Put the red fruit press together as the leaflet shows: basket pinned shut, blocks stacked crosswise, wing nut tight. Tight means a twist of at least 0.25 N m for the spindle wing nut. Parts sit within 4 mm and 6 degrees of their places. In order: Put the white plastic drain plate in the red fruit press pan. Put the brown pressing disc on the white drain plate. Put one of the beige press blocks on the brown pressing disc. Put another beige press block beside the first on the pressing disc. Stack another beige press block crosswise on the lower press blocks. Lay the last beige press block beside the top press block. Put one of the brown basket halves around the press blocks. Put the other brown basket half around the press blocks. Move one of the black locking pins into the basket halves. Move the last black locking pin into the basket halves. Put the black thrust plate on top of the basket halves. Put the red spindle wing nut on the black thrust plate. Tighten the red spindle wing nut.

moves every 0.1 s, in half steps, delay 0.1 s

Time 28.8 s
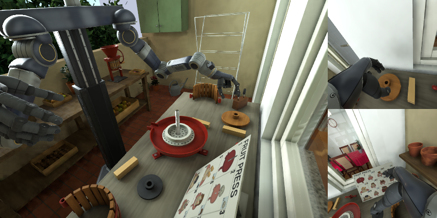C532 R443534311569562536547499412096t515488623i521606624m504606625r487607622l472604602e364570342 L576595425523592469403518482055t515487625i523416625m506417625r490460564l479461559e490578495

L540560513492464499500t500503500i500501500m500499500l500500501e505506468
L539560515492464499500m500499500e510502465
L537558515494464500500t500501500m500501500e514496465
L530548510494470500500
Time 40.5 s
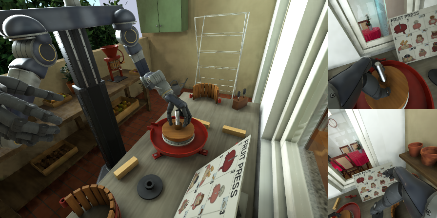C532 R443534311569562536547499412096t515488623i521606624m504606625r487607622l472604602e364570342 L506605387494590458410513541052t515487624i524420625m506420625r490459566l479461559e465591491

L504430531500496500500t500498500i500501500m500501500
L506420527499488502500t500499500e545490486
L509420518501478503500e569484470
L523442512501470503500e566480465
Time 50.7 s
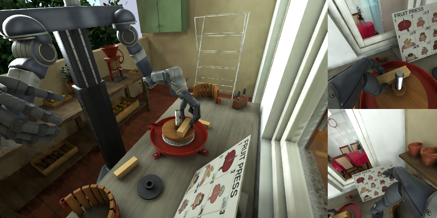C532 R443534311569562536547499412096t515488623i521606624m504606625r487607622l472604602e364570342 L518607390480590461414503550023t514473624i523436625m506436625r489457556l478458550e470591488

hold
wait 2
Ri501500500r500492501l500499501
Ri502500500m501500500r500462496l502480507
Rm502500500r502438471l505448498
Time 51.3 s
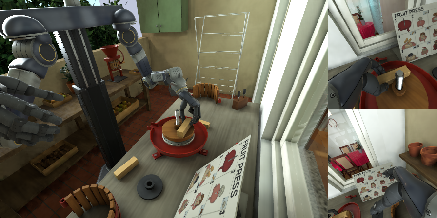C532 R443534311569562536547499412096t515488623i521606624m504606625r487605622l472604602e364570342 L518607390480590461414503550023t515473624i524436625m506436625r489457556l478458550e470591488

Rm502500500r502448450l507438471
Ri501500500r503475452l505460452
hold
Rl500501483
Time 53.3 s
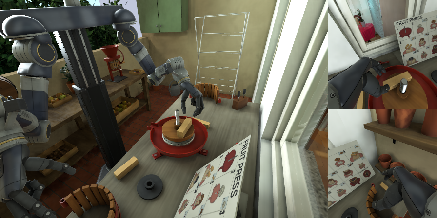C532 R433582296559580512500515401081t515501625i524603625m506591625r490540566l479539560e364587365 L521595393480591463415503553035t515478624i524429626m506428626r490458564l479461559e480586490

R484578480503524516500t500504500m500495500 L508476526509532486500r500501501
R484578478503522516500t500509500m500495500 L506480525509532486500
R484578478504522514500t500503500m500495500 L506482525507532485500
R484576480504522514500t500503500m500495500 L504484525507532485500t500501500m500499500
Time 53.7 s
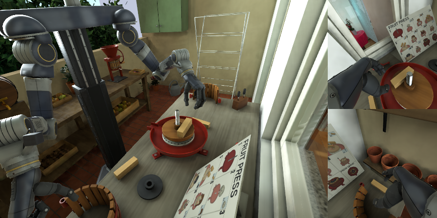C532 R429600291552586505481517403071t515508625i524604625m506584625r490540566l479539560e367590370 L523589399482595473430507571035t515478624i524428626m506428626r490460566l479461560e487581495

R486570480504522514500t500503500m500495500e503500497 L504488525507532485500
R489560484503520511500m500496500 L504490525505532485500
R490544486501514509500 L504492525503532484500e509482522
R492528493503508505500t500502500m500498500 L504494525501530484500i500499500e507482523
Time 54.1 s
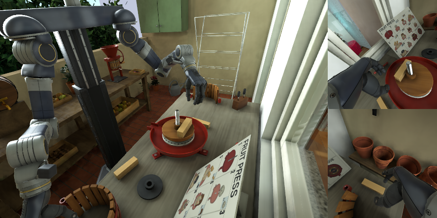C532 R426616286543590500464518408063t515513625i523604625m506578625r490540566l479539560e368590371 L525587404488598481450510586036t515479624i524428626m506427626r490460566l479461560e491577499

R495516496501506503500t499502500 L504496525501530484500e502488520
R496506499t499502500 L503496522501528485500
R498502499t500503500 L502498520500524487500
Rt500500499i500499501m500499500 L502500518499520489500
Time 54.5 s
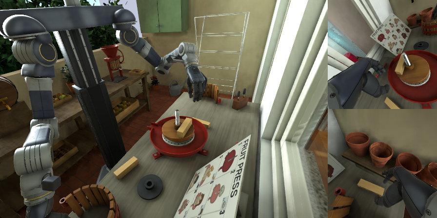C532 R425620285541591499460517410060t515515625i523604625m506576625r490540566l479539560e368590370 L527586409497599484474514595037t515479624i524427626m506427626r490460566l479461560e491574504

Rt501511498i500493502m500494498r500501498l500500498 L501500515499516491500
Rt500501500i500497500m501500500r500501500l500500499 L501498511500510494500
Ri500492499
Rr500500501l500500501
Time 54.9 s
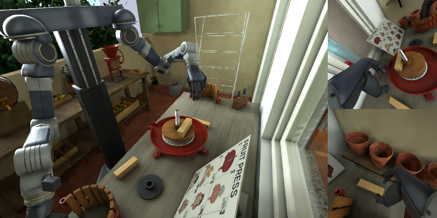C532 R425621285541591499460517410049t515521624i523597627m506573624r490541565l479539559e368590370 L527586412501599484484516597037t515479624i524427626m506427626r490460566l479461560e490574505

Ri500495498
Ri501491499
Ri500488500
Ri500487500 L497500501
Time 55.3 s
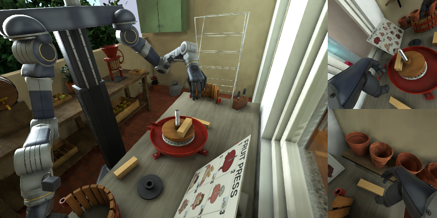C532 R425620285541591499460517410049t515517624i524587625m507576625r490541566l478539560e368590370 L527586412501599484485516598037t515479624i524427626m506427626r490460566l479461560e490574505

R497498503t501511498i500497500m499495498r500500499l501500499
Rt502524495i499493500m499489497r500500497l501500497
Rt500501500i500498500m499500500r499500500l501500500
Rt499489502m500506502r500500501l500500501
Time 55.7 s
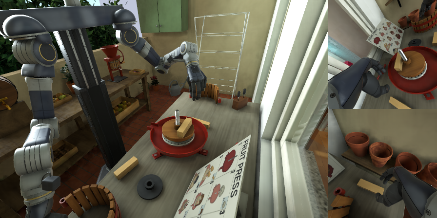C532 R425620285541591499460517410025t516532622i523577625m506569623r490541564l479539558e368590371 L527586412501599484485516598037t515479624i524427626m506427626r490460566l479461560e490574505

hold
hold
R500514500
R501530498499500502500
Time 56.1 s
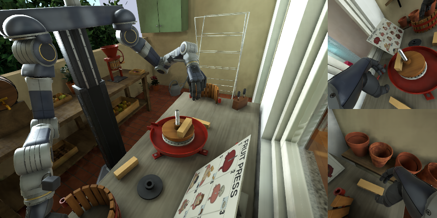C532 R425620285541591499460517410043t515518625i523577625m506576626r490541566l479539559e368590371 L527586412501599484485516598037t515479624i524427626m506427626r490460566l479461560e490574505

R503542499
R503546499
R500540500
R497530501
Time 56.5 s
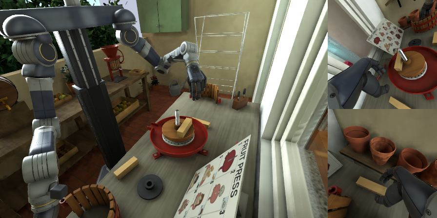C532 R425629284540592499460517410044t515517625i523577625m506576626r490541566l479539559e369591372 L527586412501599484485516598037t515479624i524427626m506427626r490460566l479461560e490574505

R497520501
R497512501
hold
R499502502
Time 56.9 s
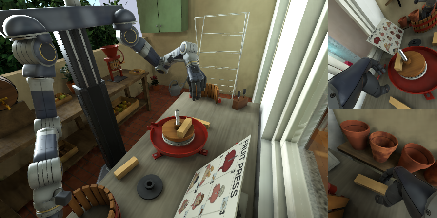C532 R425634284540592499460517410044t515517625i523577625m506576626r490541566l479539559e370591373 L527586412501599484485516598037t515479624i524427626m506427626r490460566l479461560e490574505

Rt500506500i500496500m500495500
Rt500507500i500495500
R497498501t500507500m500494500
Rt500506500i500495500m500494500
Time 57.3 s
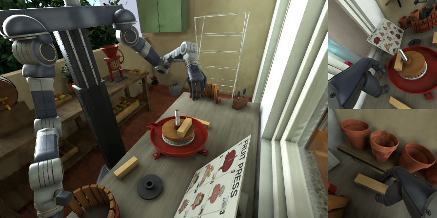C532 R425634284540592499460517410036t515522625i523573625m506573626r490541566l479539559e370591373 L527586412501599484485516598037t515479624i524427626m506427626r490460566l479461560e490574505

Rt500505500i500495500m500495500
Rt500505500i500495500m500494500
Rt500500499i500495500m500499499
Ri500495500
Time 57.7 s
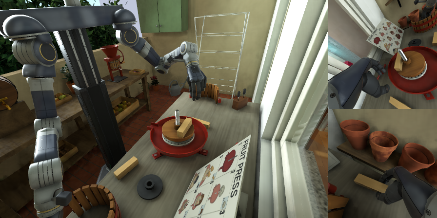C532 R425634284540592499460517410026t515526625i524567625m506568626r490541566l479539559e370591373 L527586412501599484485516598037t515479624i524427626m506427626r490460566l479461560e490574505

Rt500506499i500499500m500497499
Rt501514497i500497499m500493498r500500498l500500499
Rt502521495i499495498m500491497r500500497l501500497
Rt502521494i499492497m500489496
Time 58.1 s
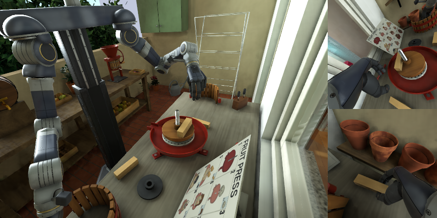C532 R425634284540592499460517410025t515527625i524566626m506567625r490541566l479539559e370591373 L527586412501599484485516598037t515479624i524427626m506427626r490460566l479461560e490574505

Rr500500497l501501497
Rr499500497
Rl500500498
Rr500500497l500500498
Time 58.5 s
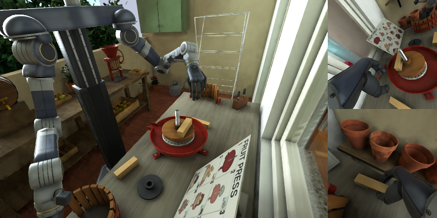C532 R425634284540592499460517410023t515528624i524566625m507567625r490541561l479540555e370591373 L527586412501599484485516598037t515479624i524427626m506427626r490460566l479461560e490574505

hold
R498496499r500501497l500501498 L499498502500502500500t500501500
R498480499 L500502506499508496500
R499460502 L500504513497516491500
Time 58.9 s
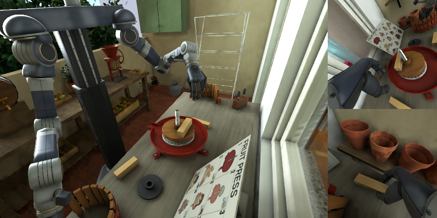C532 R425634284540592499459517410023t515528624i524566625m507567625r490541558l479540553e370591373 L528586412501599484486516598037t515479624i524427626m506427626r490460566l479461560e490574505

R499434502500498500500r500501498l500501499e492492478 L501506522496522488500
R499412502500496500500 L504508527494528487500m500499500
R498398499500496500500 L504508527494530485500
R500392500501494498500 L504508525494528485500
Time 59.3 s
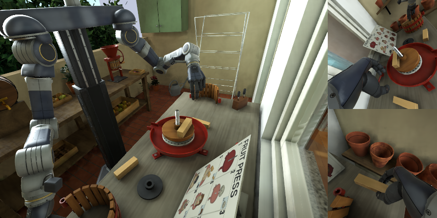C532 R425618284540592500461517410023t515528624i524566625m507567625r490542556l478541552e368590370 L529588416507598480505520598038t515480624i524427626m506427626r490460566l479461560e488574508

R500388500501492498500e493472445 L504510525494528485500
R498388499500494500500 L504510525494530485500t500501500i500499500
R499388502500494500500 L504508525494530485500
R504390508502490501500 L504508527494530485500e501492511
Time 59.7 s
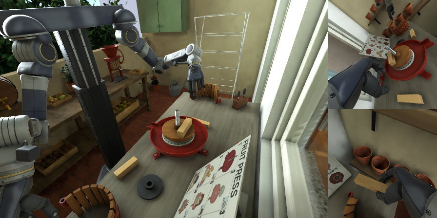C532 R425594284540592501465517408023t515528624i524566625m507567625r490542556l478541551e367585359 L530590421513595473529522593039t515480624i524426626m506426626r490460566l479461560e485575509

R513396523500486500500 L504508527495528484500
R525404540500480500500 L504508525496526486500m500499500
R537426559500474500500e512472464 L504506520496522488500
R549448575500470500500e514482477 L503506516497518491500
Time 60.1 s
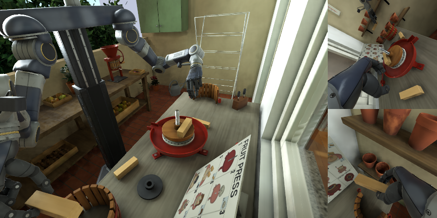C532 R429573290540592506476516404023t515528624i524566625m507567625r490542556l478541551e369577348 L531592426517593466549522584040t515480624i524426626m506426626r490460566l479461560e485574511

R555474586501468498500e520496492 L501504511499512496500
R559488589501468498500e523504501 L500502506499506497500
R560498590500468500500e526506504 L499500504
R560498592500468500500e528504505
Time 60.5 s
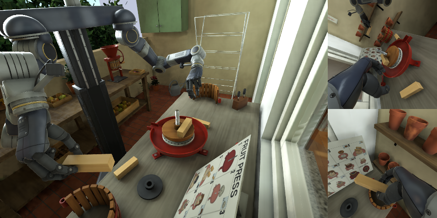C532 R442568309537592515499516401023t515528624i524566625m507567625r490542556l478541551e373575345 L532592428518591463557521580040t515480624i524426626m506425626r490460566l479461560e485574511

R558498591501466498500e530504504
R558500591501466498500e532502500
R558500591500468500500e536498499
R560498590500468500500e540494499
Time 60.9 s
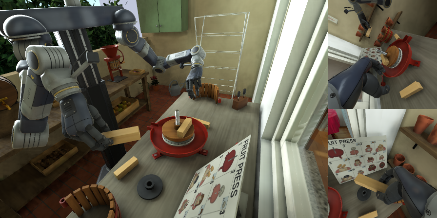C532 R457568332532592524527516405023t515528624i524566625m507567625r490542556l478541551e382576346 L532592428518591463557521580040t515480624i524426626m506425626r490460566l479461560e485574512

R560498590501468498500e542492499
R558498591501468498500
R558498591498468499500m499488495r499501499l500501499
R560500590498468499500
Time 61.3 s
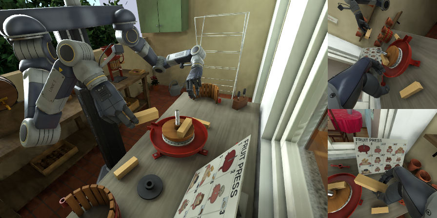C532 R469568349526592530546515413023t515528624i524566625m507567625r490542556l478541551e389574346 L532592428518591464557521580040t515480624i524426626m506425626r490460566l479461560e485574511

R560500592501468498500e552484503
R558500591501468498500
R557512589501466498500
R554528584501466498500
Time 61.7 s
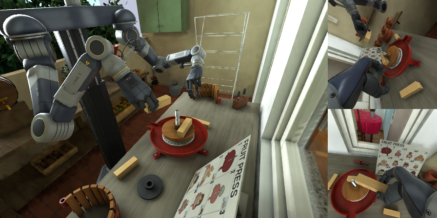C532 R482569369518592535566515426023t516528624i524566625m506566625r489543555l478542551e401571346 L532592428518591464557521580040t515480624i524426626m506425626r490460566l479461560e485574512

R544556570501468498500
R535578554501472498500e492526523
R518588534501478498500e474532521
R506586513501486498500e465534522
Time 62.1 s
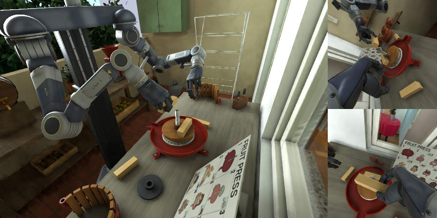C532 R492584384509592538582515445023t516528624i524566625m506566625r489543555l478542551e404575352 L532593428518591463557521580040t515480624i524426626m506425626r490460566l479461560e485574512

R499568502501492498500
R498548499501494498500
R498530499
R498516499498498499500
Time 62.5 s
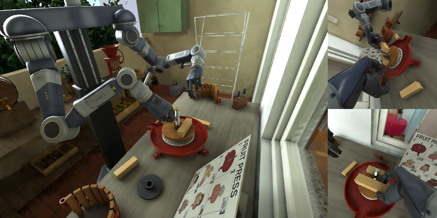C532 R492596385508592539585514449023t516528624i524566625m506566625r489543555l478542551e399580355 L532592428518591463557521580040t515480624i524426626m506425626r490460566l479461560e485574512

R496506499
hold
hold
hold
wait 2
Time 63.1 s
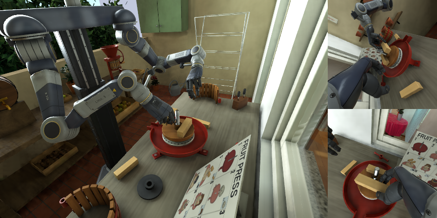C532 R492597384507592538585514450023t516528624i524566625m506566625r489543555l478542551e398580356 L532592428518591463557521580040t515480624i524426626m506425626r490460566l479461560e485574512

hold
R496498499 L496498499
Rt500519495i499492498
hold
L496498499
hold
R498500499
R501512498501498496500
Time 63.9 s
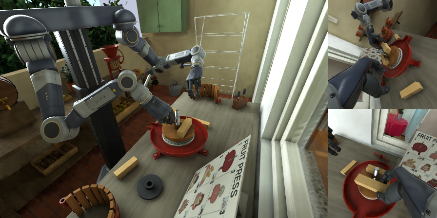C532 R492597384507592538585514450023t515528625i524566625m506566625r489543555l478542551e398580356 L532592428518591463557521580040t515480624i524426626m506425626r490460566l479461560e485574511

R501524498501496492500
R501532498501496490500
R501532496501498490500
R501528498
